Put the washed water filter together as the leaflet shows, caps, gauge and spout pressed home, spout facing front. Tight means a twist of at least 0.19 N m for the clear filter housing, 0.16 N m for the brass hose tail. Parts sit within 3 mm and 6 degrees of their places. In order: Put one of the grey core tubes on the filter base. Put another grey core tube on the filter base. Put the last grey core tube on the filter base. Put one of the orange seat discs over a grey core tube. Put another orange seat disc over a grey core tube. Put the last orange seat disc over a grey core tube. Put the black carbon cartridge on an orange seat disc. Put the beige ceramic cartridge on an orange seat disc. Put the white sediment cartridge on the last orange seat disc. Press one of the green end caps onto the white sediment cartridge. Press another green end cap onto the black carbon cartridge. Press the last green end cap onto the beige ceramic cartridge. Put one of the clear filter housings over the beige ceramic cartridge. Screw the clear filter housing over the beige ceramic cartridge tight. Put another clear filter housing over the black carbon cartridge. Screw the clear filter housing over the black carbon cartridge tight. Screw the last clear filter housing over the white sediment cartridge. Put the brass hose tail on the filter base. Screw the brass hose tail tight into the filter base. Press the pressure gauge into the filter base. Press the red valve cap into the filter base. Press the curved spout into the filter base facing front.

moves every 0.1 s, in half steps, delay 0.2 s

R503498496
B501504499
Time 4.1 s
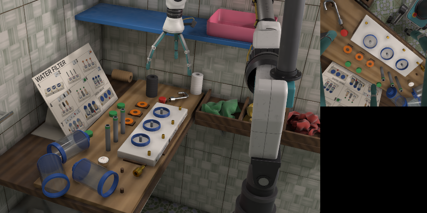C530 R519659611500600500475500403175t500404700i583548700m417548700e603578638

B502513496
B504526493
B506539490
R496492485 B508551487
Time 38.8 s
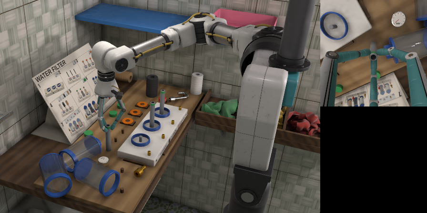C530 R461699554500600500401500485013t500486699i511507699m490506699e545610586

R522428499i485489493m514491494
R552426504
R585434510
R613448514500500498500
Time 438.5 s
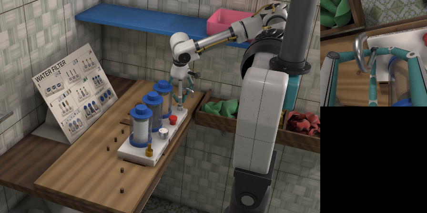C530 R532704624507598517411514456016t500486699i514507698m487506699e610599588

R501388490t500483500i516510501m485510500
R500394472t500483500i515509500m485510500
R499398449i509505500
R496406429i503502500
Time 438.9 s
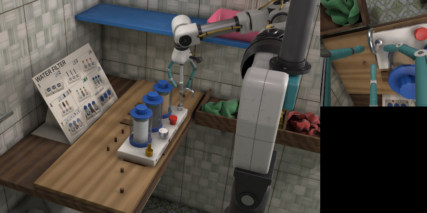C530 R532685623507598518411514456059t500464699i533519699m470517699e615595587

R496410417
R497416413
R498420415
R498432429
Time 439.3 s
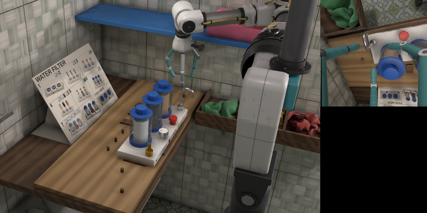C530 R531670610507598518411514456069t500459700i536521699m465521699e618593586

R500446445
R499468467
hold
hold
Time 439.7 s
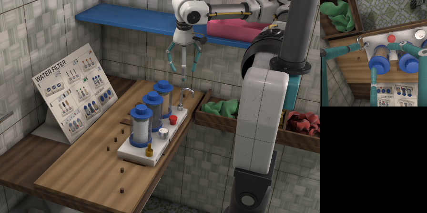C530 R531660600507598518411514456069t500459700i536521699m465521699e618592585

hold
hold
hold
hold
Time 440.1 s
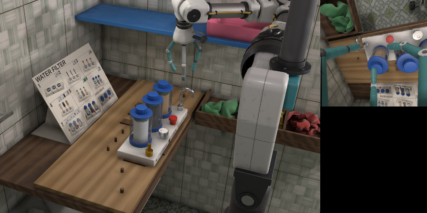C530 R531660600507598518411514456069t500459700i536521699m465521699e617592586

hold
hold
hold
hold
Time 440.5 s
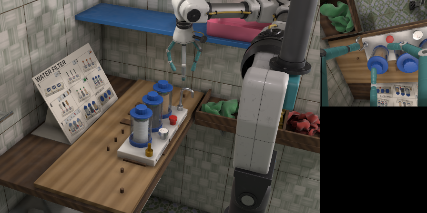C530 R531660600507598517411514456069t500459700i536521699m465521699e617592586

hold
